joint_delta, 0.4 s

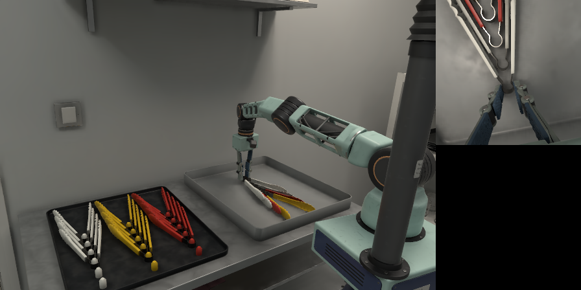R joints -14 79 -41 33 41 75 161, 733 34 43, 2 -2 -100, -20 98 -3, 25. Torso joints 425. Base. Camera -475 655 614, 88 -36 -31, -37 -93 3

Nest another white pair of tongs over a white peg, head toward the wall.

R434409504621474487406475 B500500500
